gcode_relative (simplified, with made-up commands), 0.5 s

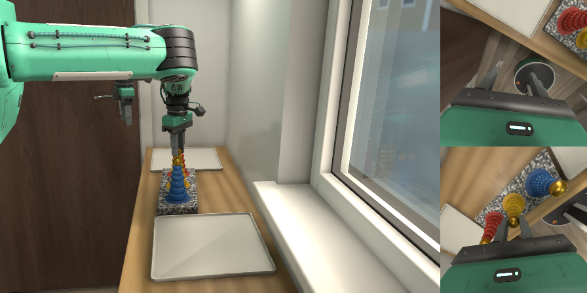R 563 163 149, 0 1 -100, -71 -70 -1, 25. L 430 414 202, 0 0 -100, 9 -100 0, 70. Base. Camera 304 -922 516, 33 89 -30, 94 -34 2

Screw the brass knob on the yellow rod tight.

T1 G91 G1 X-1.7 Y-1.1 Z-0.1 A0.0 B0.0 C31.0 S40.1
T2 G91 G1 X-0.3 Y-0.2 Z0.2
